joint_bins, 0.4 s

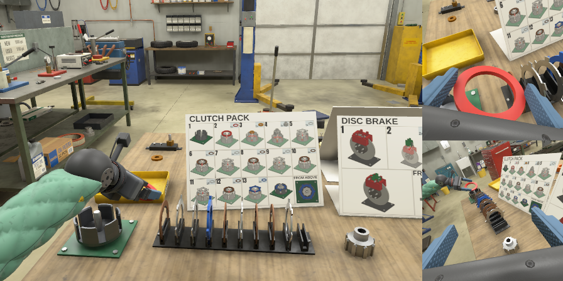R joints 61 57 -34 121 -76 48 -2, 701 -169 1122, 39 89 -22, 90 -42 -13, 110. L joints 80 82 -71 107 -97 43 -11, 812 547 971, 79 -26 -55, -48 -83 -30, 99. Torso joints 468. Base. Camera 66 385 1359, 94 -2 -35, -3 -100 -1

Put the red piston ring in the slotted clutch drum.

128 128 128 128 128 128 128 255 106 138 126 106 160 71 125 208 128 128 128 128
